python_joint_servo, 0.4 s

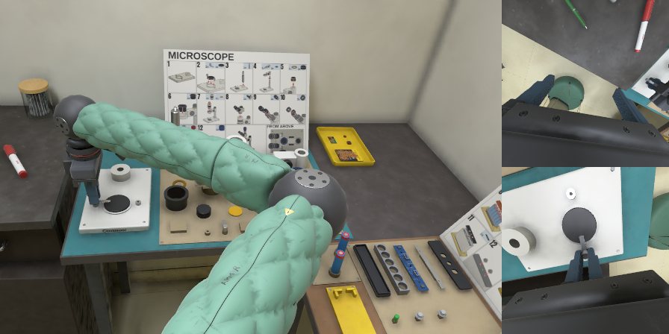R joints 88 29 -93 96 87 -87 143, 805 -35 43, 1 -2 -100, -97 -24 0, 11. L joints 90 53 -71 117 -82 106 -85, 671 239 254, 0 0 -100, 50 -87 0, 110. Torso joints 560. Camera 117 -381 680, 81 0 -59, 7 -99 10
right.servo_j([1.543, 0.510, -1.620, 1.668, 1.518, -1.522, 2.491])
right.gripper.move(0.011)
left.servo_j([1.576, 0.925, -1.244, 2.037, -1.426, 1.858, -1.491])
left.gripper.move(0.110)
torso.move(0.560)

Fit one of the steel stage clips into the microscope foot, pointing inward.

right.servo_j([1.536, 0.508, -1.621, 1.666, 1.511, -1.517, 2.491])
right.gripper.move(0.007)
